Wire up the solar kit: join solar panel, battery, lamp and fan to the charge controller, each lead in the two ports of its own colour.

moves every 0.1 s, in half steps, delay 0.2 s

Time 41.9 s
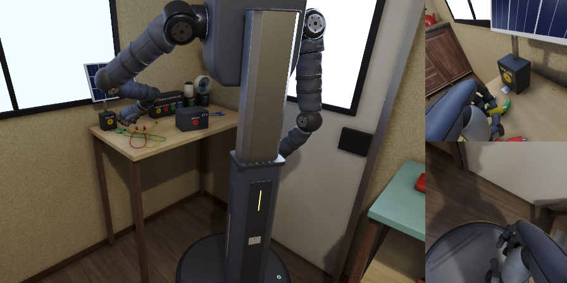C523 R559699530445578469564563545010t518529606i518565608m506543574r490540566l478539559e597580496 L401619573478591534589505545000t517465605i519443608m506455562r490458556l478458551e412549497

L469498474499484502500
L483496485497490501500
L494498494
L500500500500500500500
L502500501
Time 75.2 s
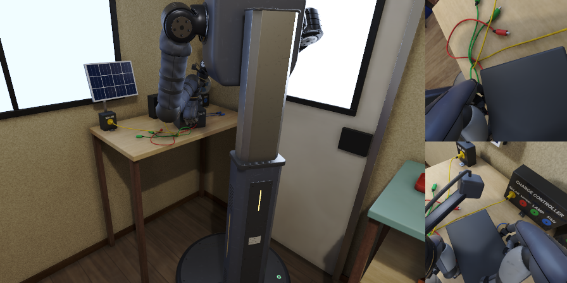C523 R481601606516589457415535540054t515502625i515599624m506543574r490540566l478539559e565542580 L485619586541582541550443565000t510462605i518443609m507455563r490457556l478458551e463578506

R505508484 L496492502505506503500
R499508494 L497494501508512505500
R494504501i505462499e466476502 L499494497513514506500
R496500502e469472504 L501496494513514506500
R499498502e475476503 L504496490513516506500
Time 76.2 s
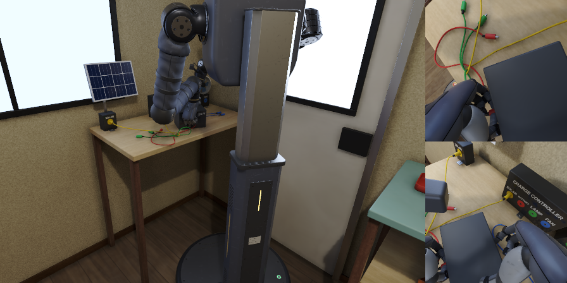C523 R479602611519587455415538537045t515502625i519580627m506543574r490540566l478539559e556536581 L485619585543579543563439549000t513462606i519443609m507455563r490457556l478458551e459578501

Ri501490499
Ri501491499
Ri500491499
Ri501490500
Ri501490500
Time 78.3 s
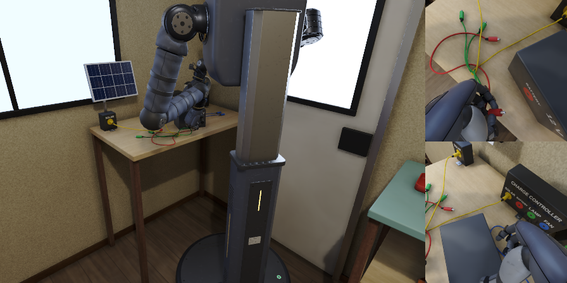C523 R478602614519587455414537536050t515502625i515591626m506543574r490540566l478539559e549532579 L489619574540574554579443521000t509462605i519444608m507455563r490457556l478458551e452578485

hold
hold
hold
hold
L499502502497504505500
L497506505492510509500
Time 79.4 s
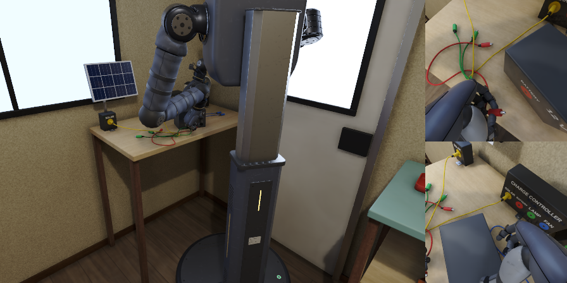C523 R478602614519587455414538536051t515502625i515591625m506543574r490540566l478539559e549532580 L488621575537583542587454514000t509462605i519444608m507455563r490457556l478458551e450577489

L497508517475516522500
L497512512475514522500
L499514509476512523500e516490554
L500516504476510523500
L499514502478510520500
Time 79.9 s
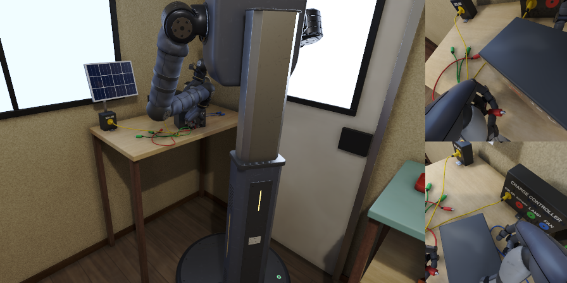C523 R478602614519587455414538536051t515502625i515591625m506543574r490540566l478539559e549532580 L486624578524596517596475508000t509462605i519444608m507455563r490457556l478458551e454576505

L500516500483506516500
L500516500489504510500
L500510500
hold
hold
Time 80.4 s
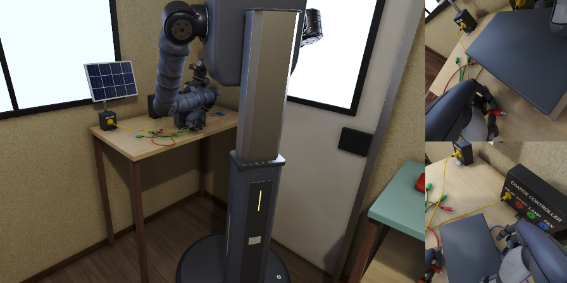C523 R478602614519587455414537536051t515502625i515591625m506543574r490540566l478539559e549532580 L486628578510599501599490504000t509462605i519444608m507455563r490457556l478458551e458574514

hold
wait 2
Lt512475483i506528478
Lt511482490i505522484m500501502r500501502l501501501
Lt508495498i501505495m500501506r500503504l500501503
Lt508507502i499492499m499501510r500502507l501503506
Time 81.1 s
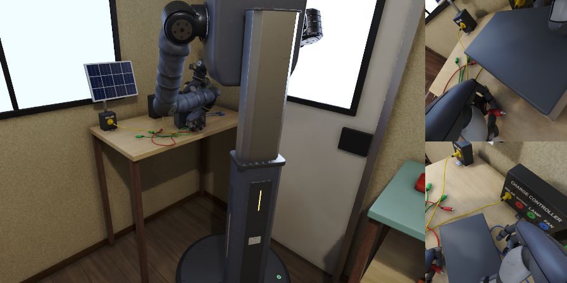C523 R478602614519587455414538536051t515502625i515591625m506543574r490540566l478539559e549532579 L486628578511599501599489504000t509462605i519444608m507455563r490457556l478458551e458574514

Lt506508502i498490499m499501509l501502506
L500496500t505509501i498491499r500500504
L498484499502502501500t502504500i499495500m500500502r500500504
L497472501504506500500t501501499i500499500r500500504l500500502
L498474499511514497500i500501500r500500502
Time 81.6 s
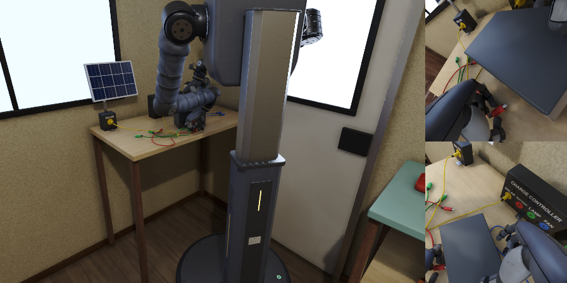C523 R478602614519587455414538536051t515502625i515591625m506543574r490540566l478539559e549532580 L486628578511599501599489504008t516470607i518437608m506457573r490459563l479461558e458574514

L497480498517520496500t499499499
L495486492520526498500
L497486489523528500500
L500486486525528501500e448490466
L497486486524528503500
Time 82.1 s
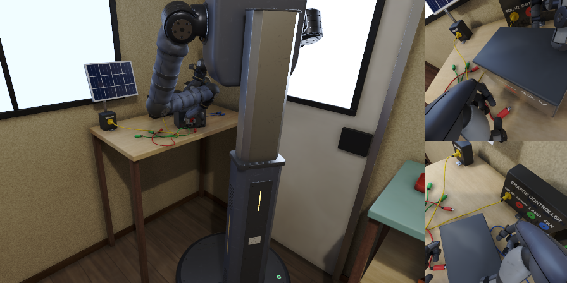C523 R478602614519587455414538536051t515502625i515591625m506543574r490540566l478539559e549532579 L485622578513599510599489489011t517472606i517434608m506457574r490460567l478461560e451574510

L496490488521526504500
L497492489518524504500
L499492490516518505500
L499492494511514505500
L499496497
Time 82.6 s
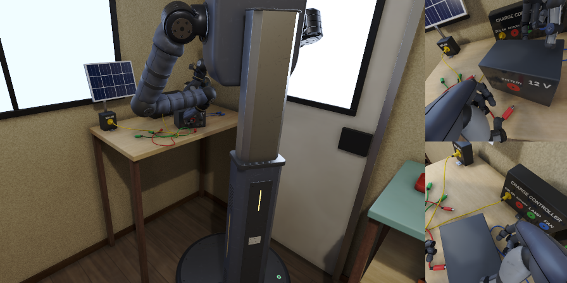C523 R478602614519587455414538536051t515502625i515591625m506543574r490540566l478539559e549532579 L484619575514595527593496464011t517471606i517434608m506457574r490460567l478461560e439571501

L498500499502502501500
L500500500
hold
hold
L502504501500494500500
L502508504501486498500
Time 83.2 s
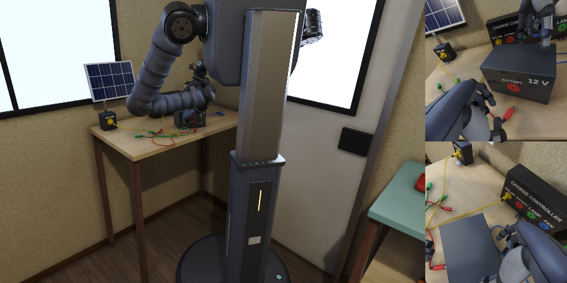C523 R478602614519587455414538536051t515502625i515591625m506543574r490540566l478539559e549532579 L484618575514594531591500458011t517471606i517434608m506457574r490460567l478461560e437570499

L503512507500478500500
L504514509500474500500
L504518509500468500500e542516516
L504518509500466500500
L503518511500466500500
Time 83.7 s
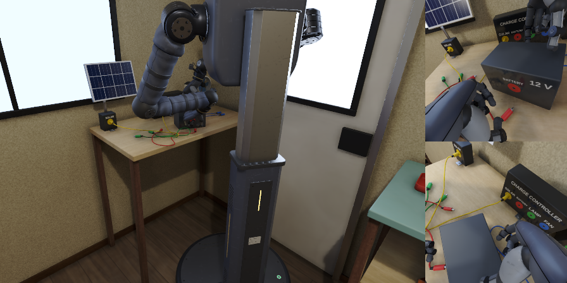C523 R478602614519587455414538536051t515502625i515591625m506543574r490540566l478539559e549532579 L484620576510594533596500471011t517471606i517434608m506457574r490460567l478461560e443573500

L503520511500468500500
L504518509500470500500
L501516506500476500500r500500499
L501520503500486500500
L500524500
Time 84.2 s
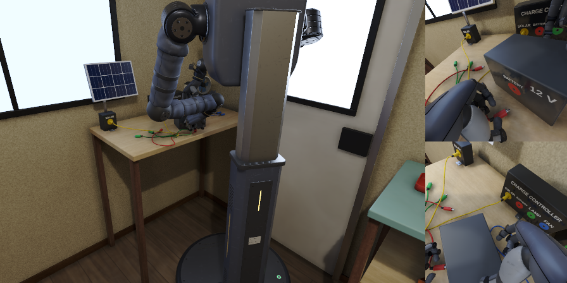C523 R478602614519587455414538536051t515502625i515591625m506543574r490540566l478539559e549532580 L485625578501594534600500498011t517471606i517434608m506457574r490460567l478461560e455577504

L501516498
hold
hold
hold
L500504500t500497500i500503500
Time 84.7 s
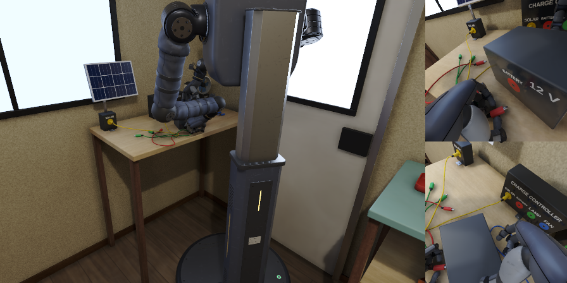C523 R478602614519587455414538536051t515502625i515591625m506543574r490540566l478539559e549532580 L485629579498594534600500507010t517471606i517434608m506457574r490460566l478461560e459577505

L500506500t500496500i500505500
L500508500
L500510500t500497501i500504501
Li500504501
Lt500498501i500504501
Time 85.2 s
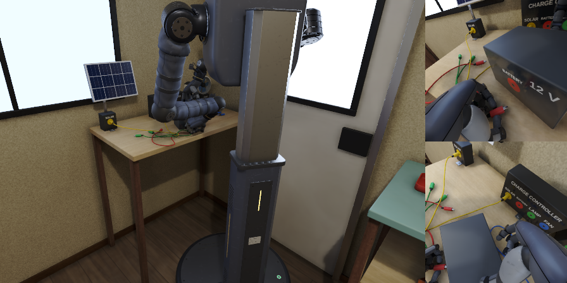C523 R478602614519587455414537536051t515502625i515591625m506543574r490540566l478539559e549532579 L485629579498594535600500507006t518468606i518438607m506457574r490460566l478461560e459577505

Lt500498500i501505500
L500506500t500501500i500501500
L500492500499498494500t501490495i502510495m500500498r500500499l501500498e492498502
L500474500499496490500t502480488i504519487m500500497r500500497l501500497e487496502
L502464501500494481500t503476485i505521484m500500497
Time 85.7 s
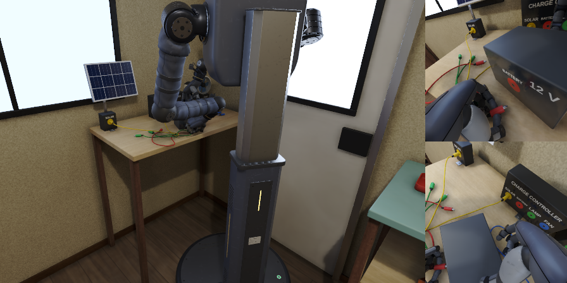C523 R478602614519587455414537536051t515502625i515591625m506543574r490540566l478539559e549532579 L485629579498594535600500507002t518466606i519442608m506457574r490460566l478461560e459578505

L507466500501492472500t502481489i503518489m500500497r500500497l501500497
L502468504502490466500t502485492i503514492m500500497r500500497
L495470511504490463500t501488494i502512494m500500497l501500498
L492472516507490462500m500500497r500500497l500500498
L494478513511490464500i502512493m500500497l500500498
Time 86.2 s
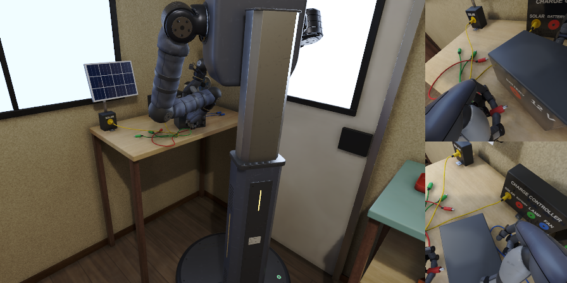C523 R478602614519587455414538536051t515502625i515591625m506543574r490540566l478539559e549532579 L486623579512593535598483512000t518464605i519443607m506457570r490460562l479461556e456577503

L501490494514488466500e481502458
L509502475517488466500t503485491i501515491m500500497r500499497l500499498
L510508469517490468500t503482489i503517489
L509510470519492474500t503486492i503514492m500499498
L508508476515492479500t502488493i502512493m500499498r500499499l500499499
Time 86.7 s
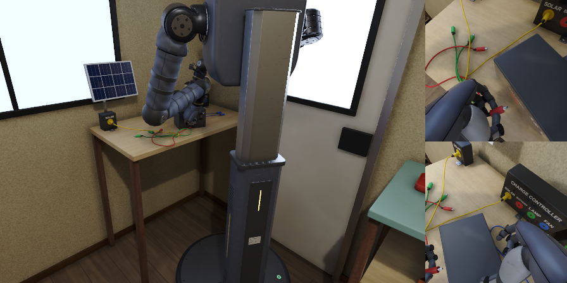C523 R478602614519587455414538536051t515502625i515591625m506543574r490540566l478539559e549532580 L487617580539579547584448518000t517464606i519443607m506457565r490460559l479461553e451578493

L508504484512494484500m500499499
L504500490507496493500t502487493i503513493r500499499l500499499
hold
L500500500
Lr499499499l500499500
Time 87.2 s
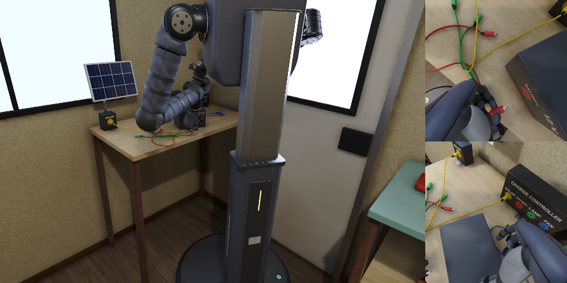C523 R478602614519587455414538536051t515502625i515591625m506543574r490540566l478539559e549532580 L489618575548565558572433516000t517464606i518443607m506455563r490458557l478459551e450577479

hold
hold
R504500500 L498502511494498494500
R507502500 L492502524490494489500
R507502500 L487504532485490486500
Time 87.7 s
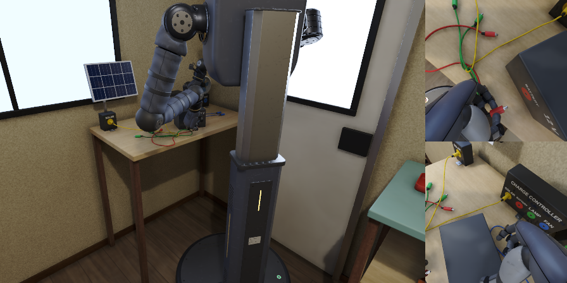C523 R478602614519587455414538536051t515502625i515591625m506543574r490540566l478539559e549532580 L489618575548565559572433516000t517464606i518443608m506455563r490457555l478458551e450577479

R504502500 L486504534482490487500e504502547
R502502501e501494503 L489500533487494490500e501500543
R500502500 L489500529493496496500e500498533
R501500498 L492500521
R501500494 L494498513
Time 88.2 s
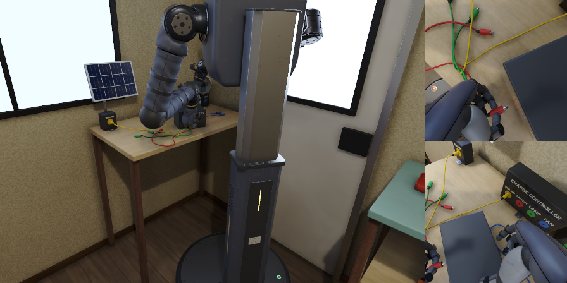C523 R479602614519587455414537536051t515502625i515591625m506543574r490540566l478539559e551532580 L487619582551567555564428528000t517464606i518443608m506455563r490457555l478458551e451578489

R503500495 L496500510
R504500493 L496500510
R504500490e517496511 L496498510
R503500492 L496498510t503484491i504516490
L496498510t503481489i504518488
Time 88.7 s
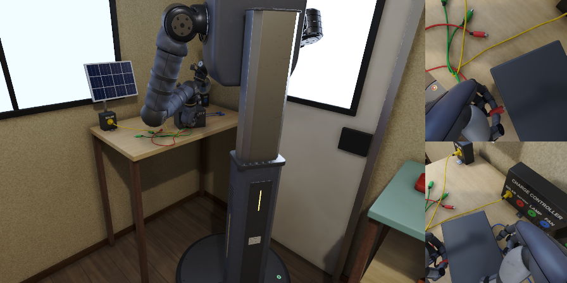C523 R480602613519587455414537536051t515502625i515591625m506543574r490540566l478539559e553532581 L485619586551567554563428530000t517464606i518443608m506455563r490457555l478458551e451578493

Lt504479487i505520486
Lt505477484i505522483
Lt506475482i506524481
R501502498 Lt506474481i506525480
R503502495i500499501 L497496512497494498500
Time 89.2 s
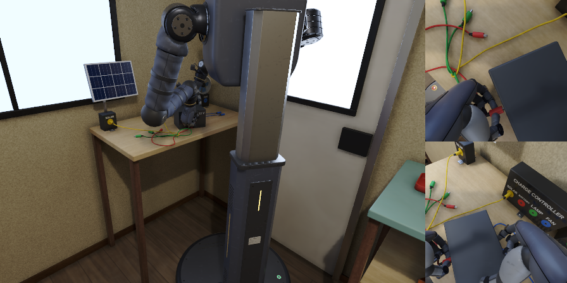C523 R480602612519587455414537536051t515502625i515592625m506543574r490540566l478539559e555532582 L485619586551567554563428530000t516464606i518443608m506455563r490457555l478458551e451578493

R504500490 L495496516490488496500
R505502489i501497501 L492496521487486494500
R506504487i502495501 L491496522487486494500
R504504486i503493501 L489494526487484494500
R503504483i503490502 L488494528489486495500
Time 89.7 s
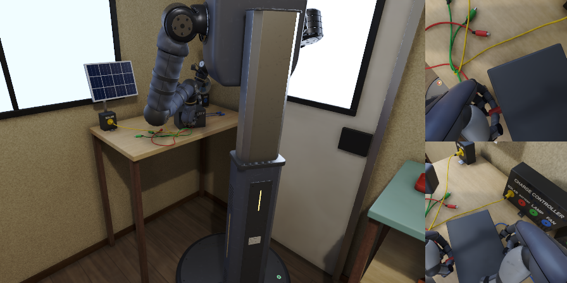C523 R481602610519588455415537537053t515502625i513597625m506543574r490540566l478539559e558532583 L485619587550569553559429538000t515463605i518443608m506455563r490457555l478458551e454578496

Ri504487502 L491496522492492497500
Ri505485503
Ri506483503
Ri507481503
R501506491i507480503 L492496516504500500500
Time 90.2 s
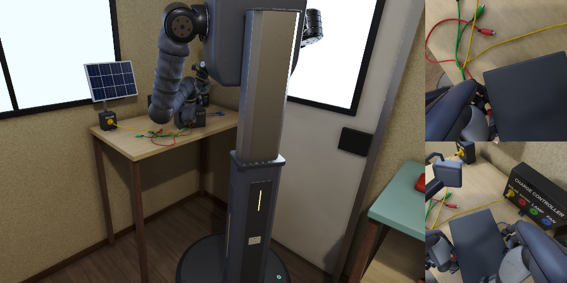C523 R482602609518588456415536538055t515502625i511600623m506543574r490540566l478539559e561533584 L484619589547572550552431550000t512462605i518442608m506455563r490457555l478458551e456578501

R496506502i507478503 L496496510510506504500
R490504513i507477502 L499496502517514506500
R488504519i506478501 L501498498517518506500
R491500518i504482500 L501498494515516507500
R496496510i502487500 L504498493511510505500
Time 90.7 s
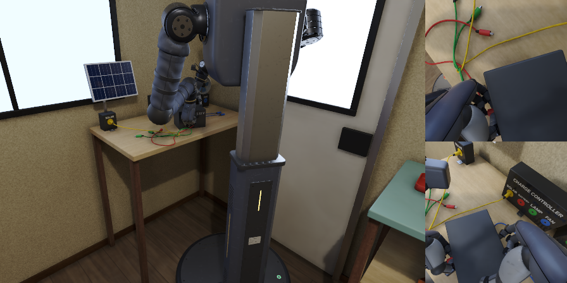C523 R481602611518588456415537538052t515502625i515595625m506543574r490540566l478539559e557532583 L484619589548571552555430546000t513462605i519442608m506455563r490457555l478458551e455578498

Ri501494500
Ri500499500
Ri500501500
Ri499503500
Ri498505500 Lt505474481
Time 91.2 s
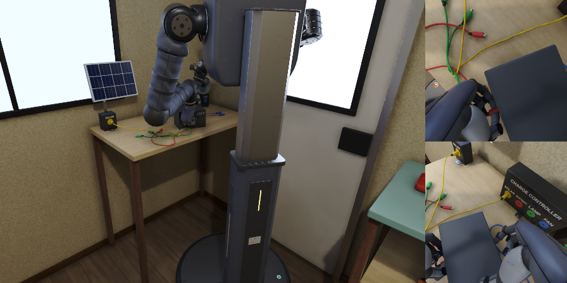C523 R479603614519587455415538536045t515502625i520581626m506543574r490540566l478539559e551531581 L485619588550568554561428534000t516463605i519443608m506455563r490457555l478458551e453578495

Ri496507500e497514493
R500500500i496508500
Ri498506499e493518489
Re491518488
Re493516489
Re493514489
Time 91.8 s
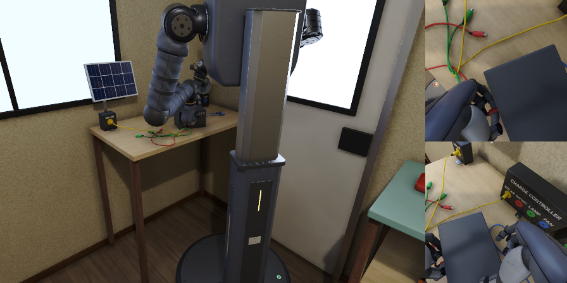C523 R479602614519587455414537536050t515502625i515591626m506543574r490540566l478539559e550533579 L485619588550568554561428534000t516463605i519442608m506455563r490457555l478458551e453578495

Re491514488
hold
hold
R502500501
hold
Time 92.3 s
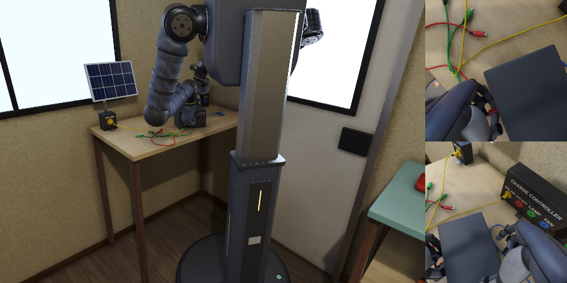C523 R479602614519587455414537536051t515502625i515592625m506543574r490540566l478539559e548537576 L485619588550567554561428534000t515462605i519442608m506455563r490457555l478458551e453578494

hold
R500478500t500501500i500498499 L498500503t504477483i505524482
R503454499500502500500t501505497i500490488 Lt501489493i502513493
R520436494498512499500t501510490i501487483e568506531 L498500503500500500500t501500500i500501500
R540436485496524495500t501512483i501490485e599504541 Lt500502500i498499500
R567456469494530494500t500509485i501491493e620518530 Lt500503500i496497499
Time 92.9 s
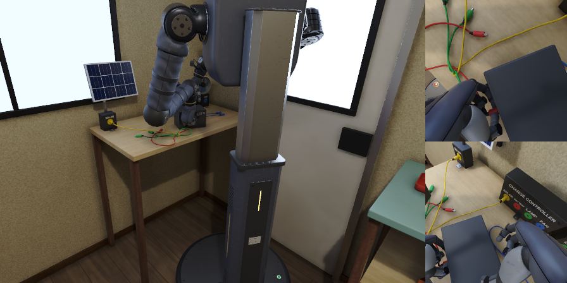C523 R479596614519587455415537537042t516506623i515583618m506543574r490540566l478539559e551537577 L485619587550567554560428534000t515463605i523442609m506455563r490457555l478458551e453578495

R586478452492534495500t500510491i501490498e628536509 L500500500t500503500i499497499
R593504442492534495500t501510497i501489500e622552486 L494488487499502502500t502507501i499494499m500501504r500501502l500501501
R592524439493534493500t501511499i500495500e610554472 L483474471500502504500t502505501i498495500m500501506r500502506l501503503e475494484
R583542439493536493500t500505500i500499500 L467472454499506513500i499497500m500500506r500501504l501502506
R575552440493536493500t500506498i501491496m500500498r500500498l501500499 L454478441497512524500m500500506r501502504l501501503
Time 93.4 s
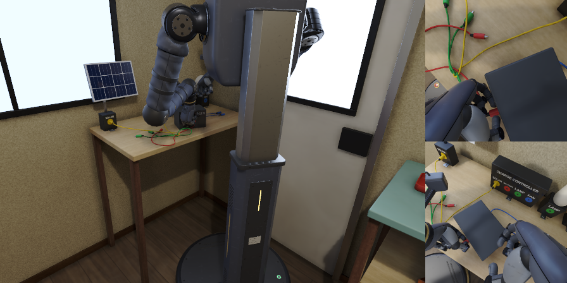C523 R496589605510585448429542556019t517521606i517568607m506543574r490540566l478539559e581544582 L484618587550568554561428533006t515468606i519438608m506456564r490458556l478458551e452578494

R568562441493534493500t500498500i500498500m500501500r499500500l501500500 L445486433494516532500t501500500m500500505r500501505l500500502
R565568441494534494500t501501500m500500501r500500501 L440494430495516535500m500500504l500500502
R560572441494534494500t501506498i501495498m500500499r500500499l500500499 L438500429495516535500r500499503e442470452
R558574442494534494500t500501501i500501501m500500501r501500500l500500501 L438504429495516535500e442466452
R557576443494534494500t500499501 L438504429495516535500r500500501l501500502e446462450
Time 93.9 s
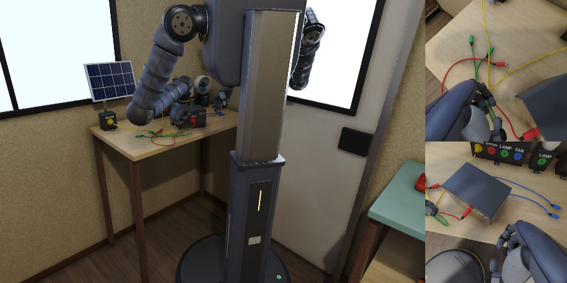C523 R517605587495581442455550574011t517528606i518564607m506544574r490540566l479539559e605556570 L470613570538580546580447527011t517471606i518434608m506456573r490460564l478460557e441574484

R555578445494534494500m500500501r500500501l500500501 L438506429495516535500e449460449
R555578445494534494500 L438506429495516535500e451454450
R554578444494534494500 L437508430495516535500
R553578446494536494500 L442506434495516535500
R554580447494536494500 L446506438495514530500
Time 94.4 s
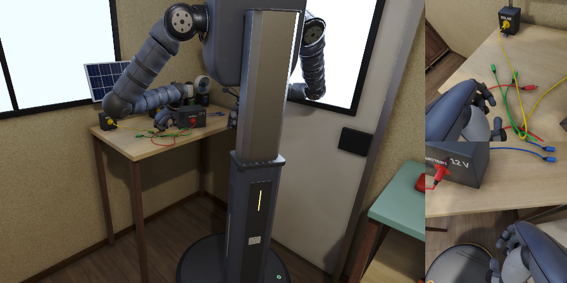C523 R530623574482579441480555581010t518529606i518565608m506544574r490540566l479539560e620563553 L454615552519590539595473517011t517471606i518434608m506456574r490460566l479460559e426563471

R553580448495534492500 L457504452497512524500
R552582447495534492500 L468502464497508517500
R550582446494534494500 L484500481498504511500
R550582446494534494500 L494500494
R547584447497534493500e505510447
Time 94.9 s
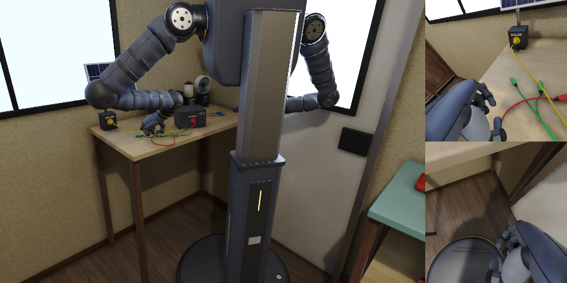C523 R545647558467577446512560579010t518529606i518565608m506544574r490540566l479539560e628566536 L440616537500594534600499505011t517471606i518434608m506456574r490460566l479460559e418552461

R543586447497536493500
R539588449494536494500
R534590448494534494500
R529592450495534492500
R521594452495534492500
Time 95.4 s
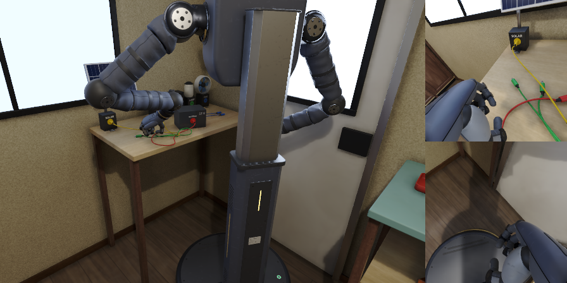C523 R556669544455577455539563567010t518529606i518565608m506544574r490540566l479539560e628570521 L440616537499594534600500505011t517471606i518434608m506456574r490460566l479460559e418552461

R510590454497534493500
R505584458497532493500e436526474
R502570463496526495500
R501552475498518496500
R502528485499510497500 L500500500
